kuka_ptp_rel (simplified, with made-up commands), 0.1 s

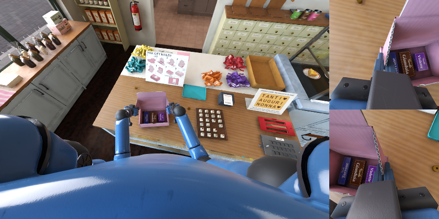R joints -25 1 97 1 -57 -2, 544 -1 161, 59 29 -76, 44 -90 1, 6. L joints 13 -10 109 16 -61 -26, 508 257 161, 65 -10 -76, -17 -99 -1, 6. Torso joints 777. Base. Camera 94 4 925, 48 3 -88, 7 -100 0

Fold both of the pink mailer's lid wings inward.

R: PTP_REL {A1 -3.23, A2 -0.56, A3 -0.67, A4 -7.66, A5 1.22, A6 10.83}
R: GRIP(0.1)
L: PTP_REL {A1 -3.69, A2 -1.66, A3 0.00, A4 -7.11, A5 4.46, A6 10.83}
L: GRIP(0.5)
